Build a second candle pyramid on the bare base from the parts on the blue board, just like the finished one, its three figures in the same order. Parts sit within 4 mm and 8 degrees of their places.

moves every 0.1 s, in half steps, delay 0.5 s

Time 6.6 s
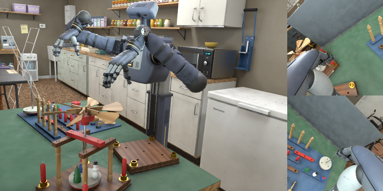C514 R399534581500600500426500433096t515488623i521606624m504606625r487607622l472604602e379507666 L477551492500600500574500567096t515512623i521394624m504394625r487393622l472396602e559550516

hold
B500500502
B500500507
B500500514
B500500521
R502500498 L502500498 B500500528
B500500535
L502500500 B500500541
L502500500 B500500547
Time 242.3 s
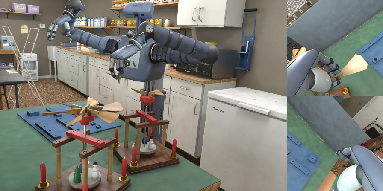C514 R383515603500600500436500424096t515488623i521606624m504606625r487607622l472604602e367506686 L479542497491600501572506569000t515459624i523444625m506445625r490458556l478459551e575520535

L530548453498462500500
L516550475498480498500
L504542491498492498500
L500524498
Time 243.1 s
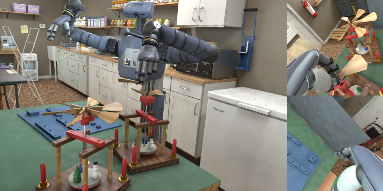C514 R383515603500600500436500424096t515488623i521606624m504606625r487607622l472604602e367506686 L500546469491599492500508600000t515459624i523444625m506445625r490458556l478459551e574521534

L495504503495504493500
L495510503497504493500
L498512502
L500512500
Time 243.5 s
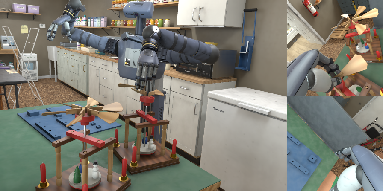C514 R383515603500600500436500424096t515488623i521606624m504606625r487607622l472604602e367506686 L499548469491599492500508600000t515459624i523444625m506445625r490458556l478459551e575521534

L500510500
L500508500
L500506500
hold
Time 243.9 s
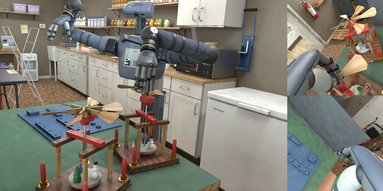C514 R383515603500600500436500424096t515488623i521606624m504606625r487607622l472604602e367506686 L499549470495599490503510599000t515459624i523444625m506445625r490458556l478459551e574521534

hold
Lt501486495i499508497m500507497r499499499l500500499
hold
hold
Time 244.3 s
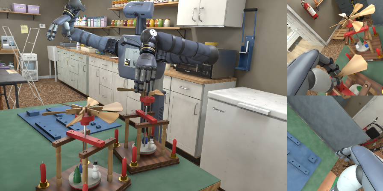C514 R383515603500600500436500424096t515488623i521606624m504606625r487607622l472604602e367506686 L499551470495599490503510599000t515459624i523444625m506445625r490458556l478459551e574522534

L500504500498500500500
L500508500496500499500
L500508500
L500506500
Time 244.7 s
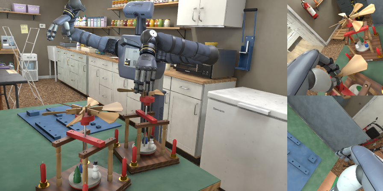C514 R383515603500600500436500424096t515488623i521606624m504606625r487607622l472604602e367506686 L499552470495599490503510599000t515460624i524444625m507445625r490457556l478458551e574522534

L500506500
L500506500
hold
hold
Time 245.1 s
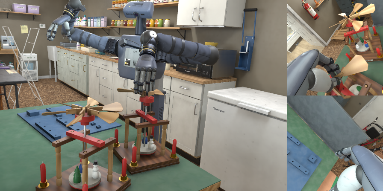C514 R383515603500600500436500424096t515488623i521606624m504606625r487607622l472604602e367506686 L499553470495599488503512599000t515460624i524444625m507444626r490457555l478458551e575522534

hold
L498500498506504499500
L498498498513512499500
L500498502511530498500
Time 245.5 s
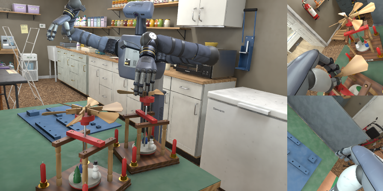C514 R383515603500600500436500424096t515488623i521606624m504606625r487607622l472604602e367506686 L499554469495599488503512599000t515460624i524444625m507444626r490457555l478458551e575523534

L502500509506548499500
L507500514502560498500
L511498517500566500500
L511498517500568502500
